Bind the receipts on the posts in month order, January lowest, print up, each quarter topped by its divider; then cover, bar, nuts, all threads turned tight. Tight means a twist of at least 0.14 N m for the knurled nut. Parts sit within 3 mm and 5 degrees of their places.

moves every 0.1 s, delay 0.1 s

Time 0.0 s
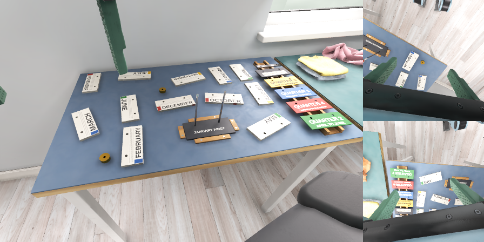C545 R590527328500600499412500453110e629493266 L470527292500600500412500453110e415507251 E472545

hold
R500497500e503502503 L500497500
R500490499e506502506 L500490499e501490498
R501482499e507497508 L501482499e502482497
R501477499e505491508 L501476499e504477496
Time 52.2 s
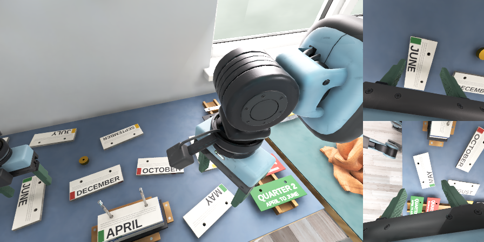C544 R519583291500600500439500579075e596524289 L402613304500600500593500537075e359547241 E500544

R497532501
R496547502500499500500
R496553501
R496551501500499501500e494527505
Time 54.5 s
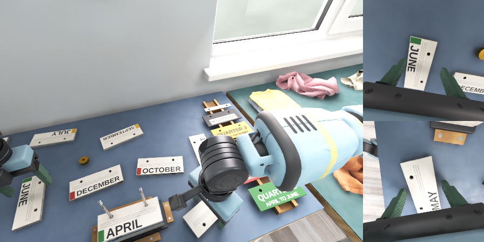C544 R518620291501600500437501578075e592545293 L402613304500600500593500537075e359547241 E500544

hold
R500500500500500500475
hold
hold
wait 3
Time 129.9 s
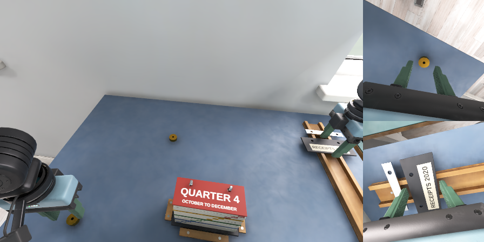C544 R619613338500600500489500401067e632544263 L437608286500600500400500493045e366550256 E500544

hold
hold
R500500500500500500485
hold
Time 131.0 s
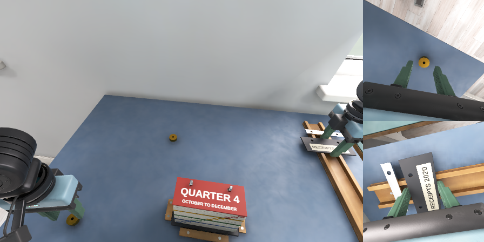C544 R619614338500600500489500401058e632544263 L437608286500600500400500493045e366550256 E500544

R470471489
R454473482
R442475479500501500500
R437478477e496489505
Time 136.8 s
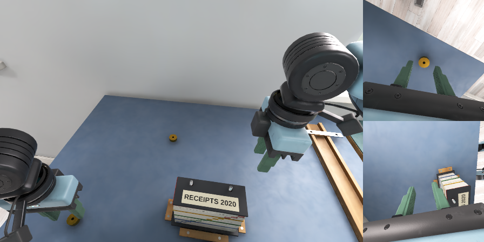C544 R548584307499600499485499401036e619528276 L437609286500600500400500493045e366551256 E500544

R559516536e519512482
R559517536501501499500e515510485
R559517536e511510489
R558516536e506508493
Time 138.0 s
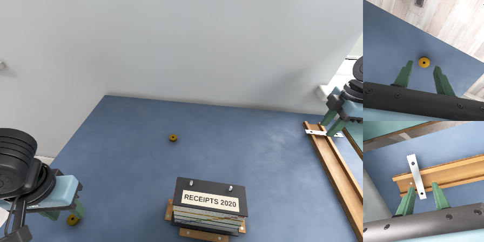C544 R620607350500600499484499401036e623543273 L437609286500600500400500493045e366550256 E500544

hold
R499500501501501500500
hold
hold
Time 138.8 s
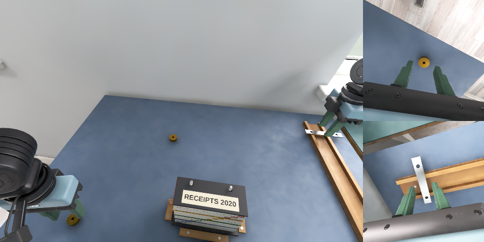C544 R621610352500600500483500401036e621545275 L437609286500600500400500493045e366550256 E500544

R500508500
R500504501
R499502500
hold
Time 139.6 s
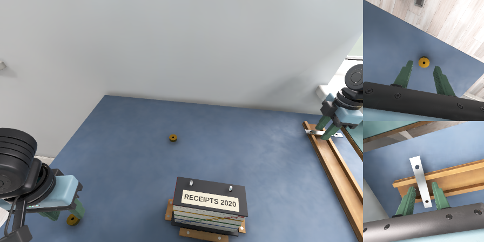C544 R621614352500600500484500401031e621546275 L437609286500600500400500493045e366550256 E500544

hold
hold
R500500500500500500493
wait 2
R495488498
R488476494
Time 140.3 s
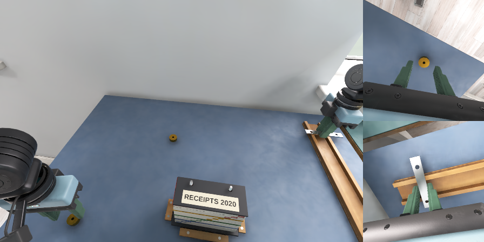C544 R620613351500600500484500401017e621546275 L437609286500600500400500493045e366550256 E500544

R473472485e513483486
R457474476e514482485
R447477470e512487486
R441479467e508490490
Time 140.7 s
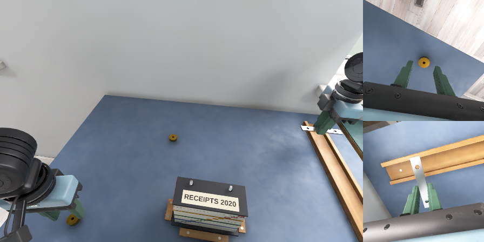C544 R606602344500600501483501401017e626540270 L437608286500600500400500493045e366550256 E500544

R440481467e502490497
R439481466499499500500e498489502
R439481467e493491507
R439481467e489490511
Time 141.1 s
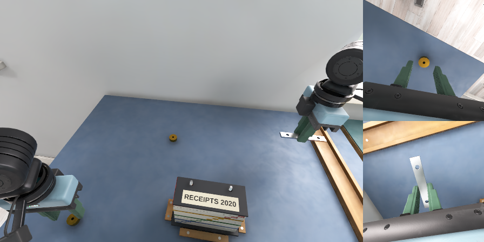C544 R580593329501600501484501401017e628535268 L437608286500600500400500493045e366550256 E500544

R439481467e484488515
R439482466e478485519
R438483466e473486522
R439484467e469485523
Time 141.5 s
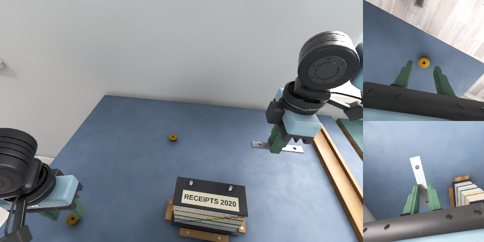C544 R553585314501600501484501401017e621530274 L437609286500600500400500493045e366551256 E500544

R440490467e462487525
R439494467499500500500e457489526
R443502469e456493524
R450506472e459494519
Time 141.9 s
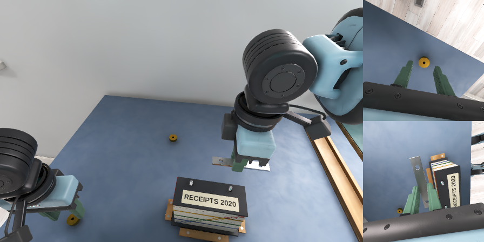C544 R527582300502600500484501401017e605524285 L437609286500600500400500493045e366550256 E500544

R467506481499500501500
R483504490
R493502497
hold
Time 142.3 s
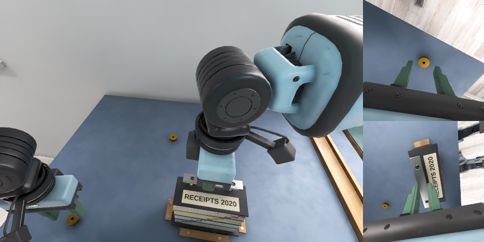C544 R514584292501600500484500401017e591522291 L437608286500600500400500493045e366550256 E500544

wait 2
R501501500
R501502501
R500504501
R500504501
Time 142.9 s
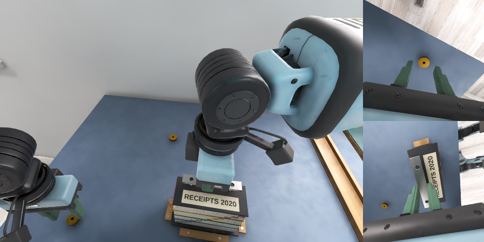C544 R514584293501600500484500401017e591523291 L437608286500600500400500493045e366550256 E500544

R500504500
R500504500
R500504500
hold
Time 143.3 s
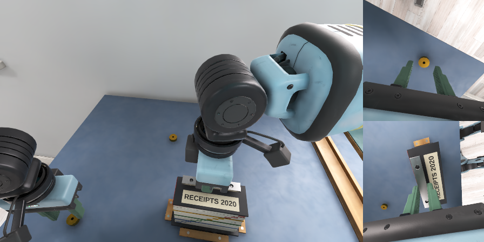C544 R514586293501600500484500401017e591524291 L437608286500600500400500493045e366550256 E500544

hold
hold
R500502500 L500508499
R500504500 L499516499
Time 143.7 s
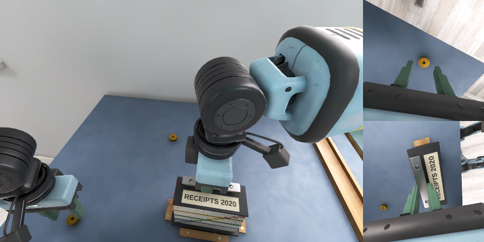C544 R514587293501600500484500401017e591524291 L437609286500600500400500493045e366550256 E500544

R500504500 L499518499
R500503500501499500514 L500516500
L500512500
R500500500500500500500 L500507500
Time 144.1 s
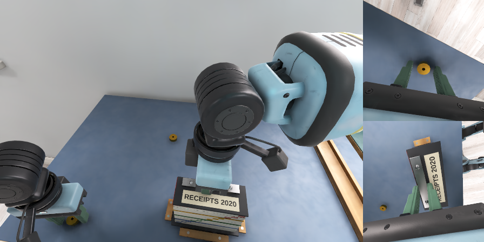C544 R514588293501600500485501401024e591525291 L437616285500600500400500493045e366553255 E500544

R500500500
hold
L500501500500500501475
hold
hold
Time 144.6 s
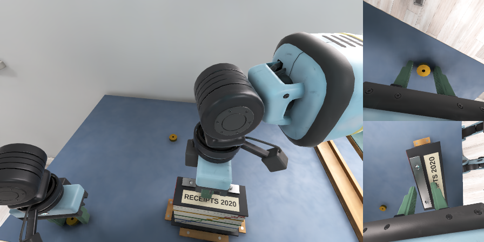C544 R514589293501600500485500401031e591525291 L437617286500600500400500493045e366554256 E500544

hold
hold
hold
hold
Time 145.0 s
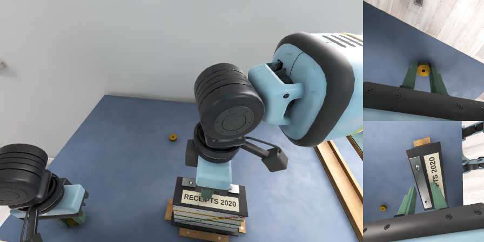C544 R514589293501600500484500401031e591525291 L437617286500600500400500493026e366554256 E500544

hold
L499501500499499500493
L498501500499499500504
hold
hold
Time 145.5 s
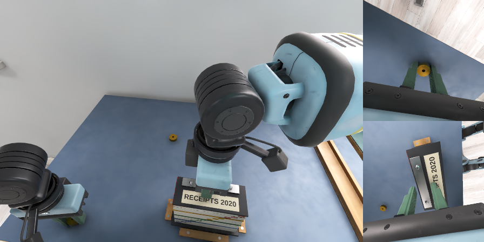C544 R514588293501600500484500401031e591525291 L437617286500600500400500493026e366554256 E500544

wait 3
R502490505500498500500 L505489500500499501500
R506480513500495500514 L514475501500496501500
R514480529500488500500 L533466503500491500500e520489532
R520487545500482500500 L549464503500486500500e535489547
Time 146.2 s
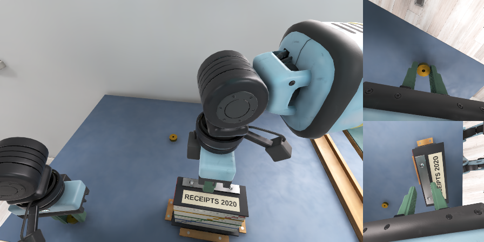C544 R516584296501600500488500401033e592524290 L440612286499600500401499490026e368553259 E500544

R526494557500478500500 L560465504500483500500e547489554
R528498561500475500500 L564468505500482499500e557487552
R528499562501474501500 L564468505501481499500e561484545
R528499562501474501500 L565468504501480500500e565482539
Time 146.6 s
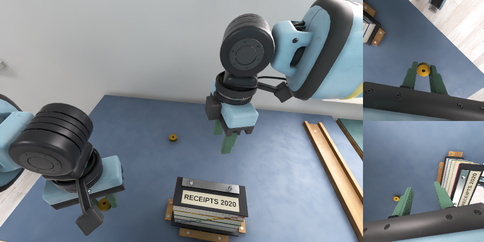C544 R526580319501600499520499402045e597526289 L464597287500600500406500466026e388548281 E500544

R526500559501476500500 L565469504500481499500e565479530
R522501551501479500500 L565471504500481499500
R515500535502486500500 L567476504500480499500
R508500519502492500500 L567485504501480499500
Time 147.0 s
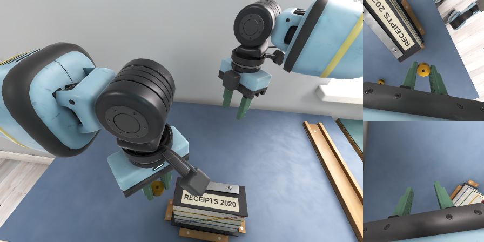C544 R537580344500600499553499415045e593530291 L493583289500600500420500440026e417539295 E500544

R503500508 L563496503501482499500
L555506503501484499500
L537509503501489499500
L520508502500494499500
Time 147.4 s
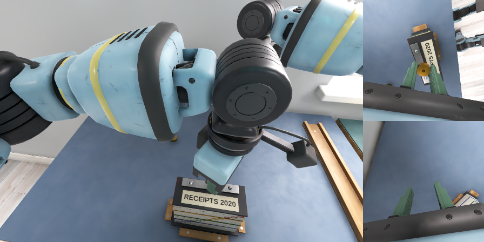C544 R539580349500600500559500419045e592531292 L521580290500600501440500420026e444536297 E500544

L507507502
L501506501
hold
hold
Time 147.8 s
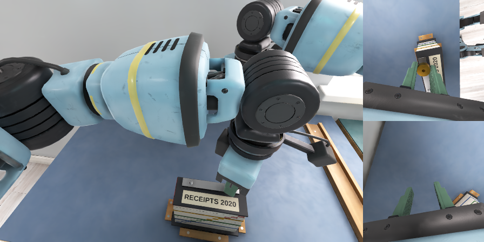C544 R539580349500600500559500419045e592531292 L526583291501600500444501417026e449537297 E500544

hold
hold
hold
L499500500
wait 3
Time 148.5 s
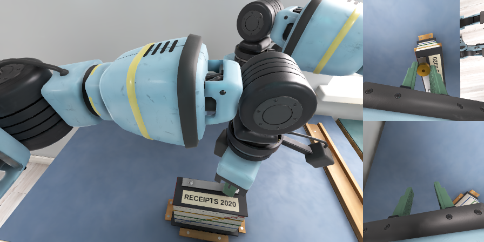C544 R539580349500600500559501419045e592531292 L526583291501600501444501417026e449537297 E500544

L500501500
L500503500
L500504500e500499500
L500505500e500499500
L500504500
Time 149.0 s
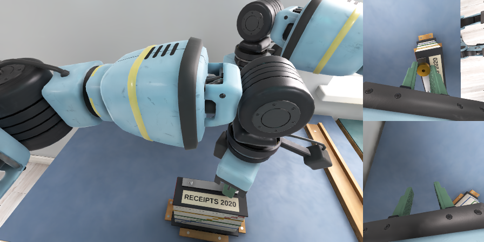C544 R539580349500600500559500419045e592531292 L526585291501600501444501417026e449537297 E500544

L499505500
L500504500
L500500500
hold
hold
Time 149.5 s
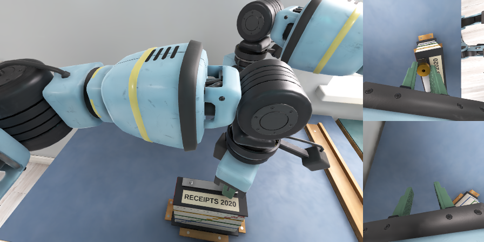C544 R539580349500600500559501419045e592531292 L526585291501600500444501417026e449538297 E500544

hold
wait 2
L500500500500517500500
L500501500500535500500
L500501500500546500500
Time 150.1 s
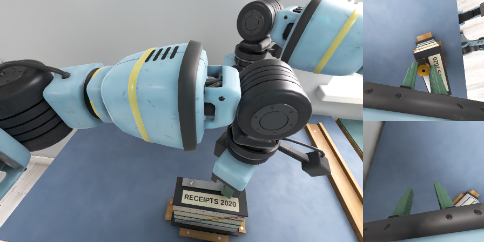C544 R539580349500600500559501419045e592531292 L526585291501600500430501428026e449538297 E500544

L500501500500554500500e501501500
L500501500500557500500
L499501500500558500500
L499501500501559500500
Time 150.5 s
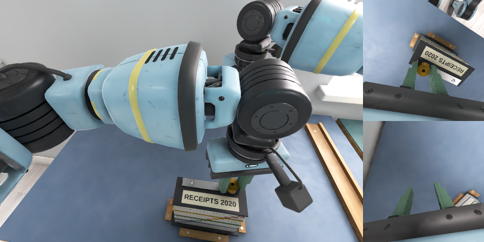C544 R539580349500600500559501419045e592531292 L526585291501600500400501502026e449539297 E500544

L499501500501558500500e500501500
L499501500500558500500
L498501499500559501500
L498502499500558501500e500501500
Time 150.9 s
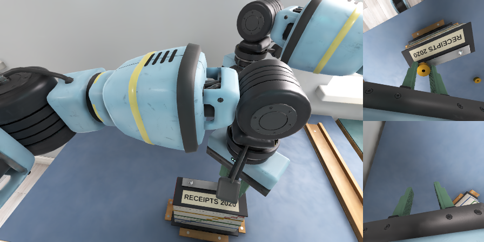C544 R539580349500600500559501419045e592531292 L526586291501600500438500579026e449540297 E500544

L499502499500558500500
L499502499500558500500
L499502500501558500500e501501500
L499502500501558500500
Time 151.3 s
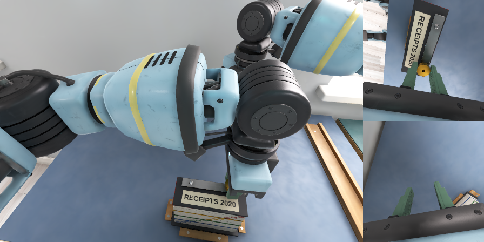C544 R539580349500600500559501419045e592531292 L526586291501600500522500598026e449541297 E500544

L499502500500558501500
L499502501500558501500
L499502501500559500500e500499500
L499501501501558500500
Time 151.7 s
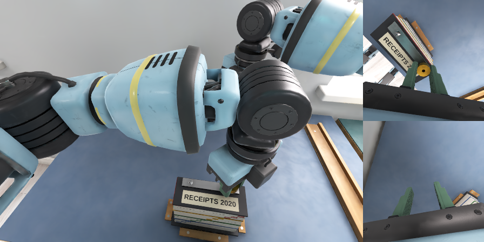C544 R539580349500600500559501419045e592531292 L526586291500600500590500544026e449542297 E500544

L499501501501558500500
L499500501500557500500
L499500501500557500500e500499500
L499499501500559500500
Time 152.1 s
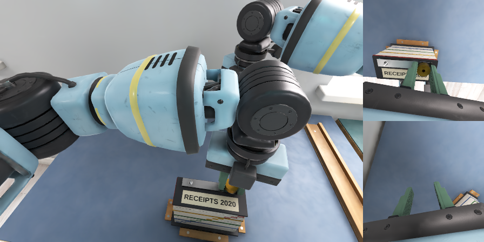C544 R539580349500600500559501419045e592531292 L526586291500600500591500459026e449542297 E500544

L499499501500557500500
L499498501501550500500
L499498501500540500500
L500498501500523500500
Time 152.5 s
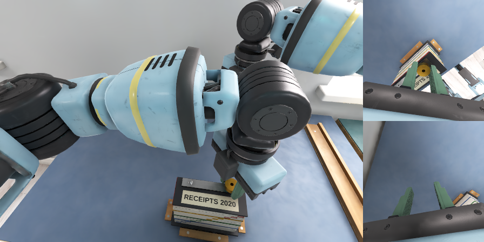C544 R539580349500600500559501419045e592531292 L526586291500600500534500406026e449543297 E500544

hold
hold
L499498501500500500500
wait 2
L500500500500500500500
hold
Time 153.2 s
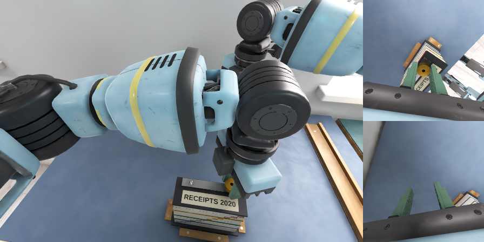C544 R539580349500600500559501419045e592531292 L526586291500600500521500402026e449543297 E500544

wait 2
L500499500500483500510
L499498501500465500500
L500498501500453500500
L500500500500446500500e500498500
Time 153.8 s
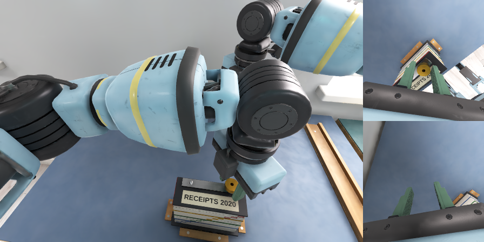C544 R539580349500600500559501419045e592531292 L526585291500600500546500411036e449543297 E500544

L500500499500443500500
L500500500500442500500
L500500500500442500500
L500500500500442500500e500498500
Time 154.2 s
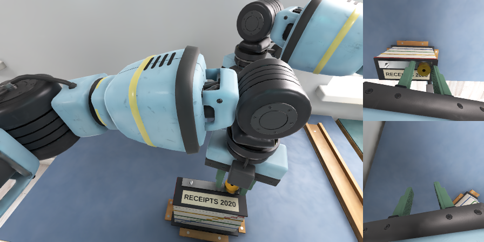C544 R539580349500600500559501419045e592531292 L526585291500600500597500476036e449543297 E500544

L500500500500442500500
L500500500500442500500
L500500500500441500500e500498500
L500500500500442500500
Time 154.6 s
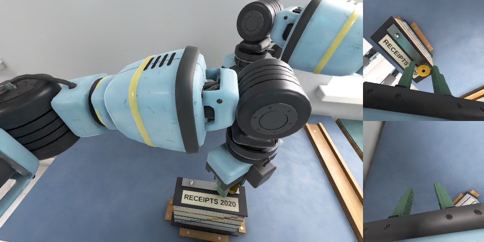C544 R539580349500600500559501419045e592531292 L526585291500600501580499560036e449543297 E500544

L500500500500442500500
L500500500499441500500e500499500
L500500500499442500500
L500500500500441500500
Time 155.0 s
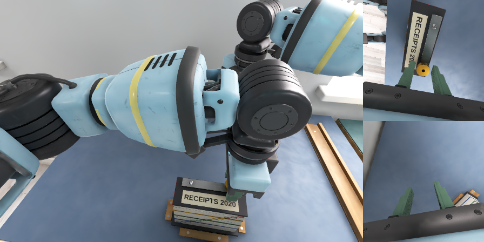C544 R539581349500600500559501419045e592531292 L526585291500600500504500600036e449543297 E500544

L500500500500442500500
L500500500500442500500e500497500
L500500500500442500500
L500500500500442500500
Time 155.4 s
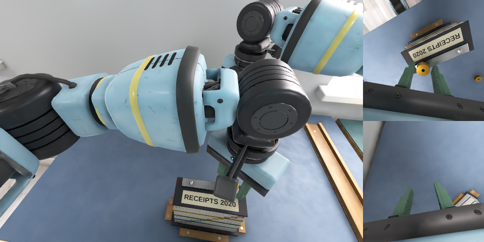C544 R539581349500600500559500419045e592531292 L526586291500600500425500566036e449542297 E500544

L500500500500442500500
L500500500500442500500e500497500
L500500500500442500500
L500500500500444500500
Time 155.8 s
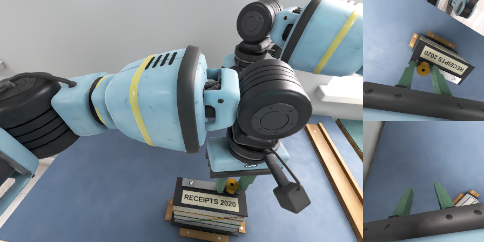C544 R539581349500600500559500419045e592531292 L526585291500600500402500482036e449542297 E500544

L500500500500449500500
L500500500500459500500e499497500
L500500500500478499500
L500500500500493500500
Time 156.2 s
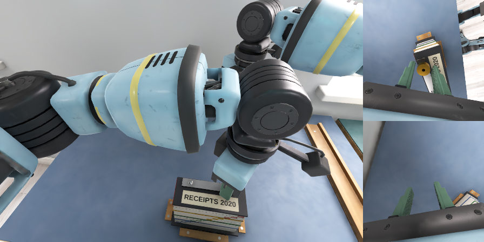C544 R539581349500600500559501419045e592531292 L526586291500600500440500420036e449541297 E500544

L500500500500499500500
hold
L500500500500503500485
L500500500500517500500
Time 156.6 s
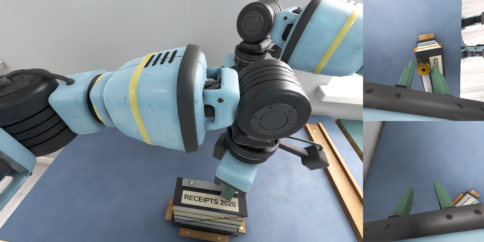C544 R539581349500600500559501419045e592531292 L526586291500600500446501416036e449541297 E500544

L500500500500533500500
L500500500500546500500
L500500500500554500500
L500500499500557500500e500499500
